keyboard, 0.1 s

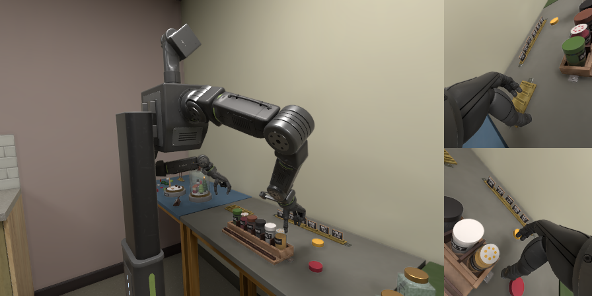R 250 403 875, 1 100 1, 72 -1 69, 67, tips 13 -1 105, 20 79 105, 6 80 105, -9 34 55, -18 33 50. L -13 384 1276, 0 100 0, -100 0 -7, 45, tips 13 -10 105, 20 -68 105, 6 -68 106, -9 -34 55, -18 -33 50. Base. Camera 1341, 0 11 99, 100 3 0

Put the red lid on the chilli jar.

R> d10 f7 s14 e2
